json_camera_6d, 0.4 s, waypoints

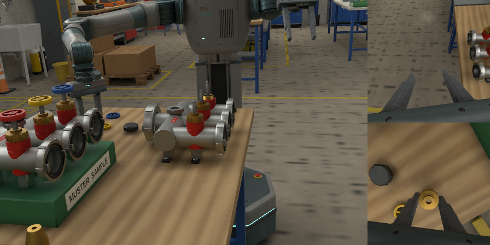R -328 10 1440, 6 94 33, -83 23 -50, 48. L 400 -294 1364, 3 95 -32, -100 5 5, 70. Base. Camera 513, -6 -94 -33
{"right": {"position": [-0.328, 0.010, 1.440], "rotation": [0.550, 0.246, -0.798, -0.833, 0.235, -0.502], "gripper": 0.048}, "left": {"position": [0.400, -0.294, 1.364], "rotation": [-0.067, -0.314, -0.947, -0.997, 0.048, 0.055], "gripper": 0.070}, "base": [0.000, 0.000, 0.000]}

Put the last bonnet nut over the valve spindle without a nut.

{"right": {"position": [-0.235, -0.052, 1.415], "rotation": [0.969, 0.023, -0.247, -0.240, 0.341, -0.909], "gripper": 0.038}, "left": {"position": [0.401, -0.294, 1.364], "rotation": [-0.066, -0.313, -0.947, -0.997, 0.046, 0.054], "gripper": 0.070}, "base": [0.000, 0.000, 0.000]}
